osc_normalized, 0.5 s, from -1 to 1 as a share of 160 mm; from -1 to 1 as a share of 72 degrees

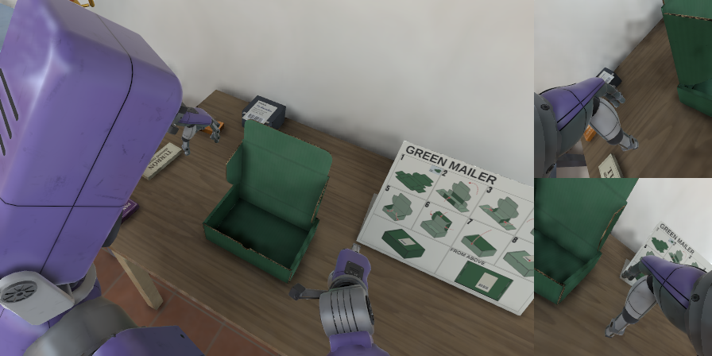R 486 -251 116, 17 4 -98, 95 25 17, 96, tips 15 -12 123, 24 102 126, 6 106 125, -10 40 66. L 539 254 136, 0 0 -100, -99 15 0, 76, tips 15 -1 125, 23 -93 125, 6 -92 125, -10 -40 66. Base. Camera 143 -286 788, 51 38 -77, 66 -75 6

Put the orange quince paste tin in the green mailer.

[0.000, 0.000, 0.000, 0.000, 0.000, 0.000, -1.00, 0.000, 0.000, 0.000, 0.000, 0.000, 0.000, 0.000, 0.000, 0.000, 0.000, 0.000, 0.000, 0.151, 0.164, -0.064, 0.000, 0.000, 0.058, -1.00, 0.000, 0.073, -0.006, 0.000, -0.073, -0.006, 0.000, -0.080, 0.000, 0.000, 0.000, 0.000, 0.000, 0.000, 0.000]
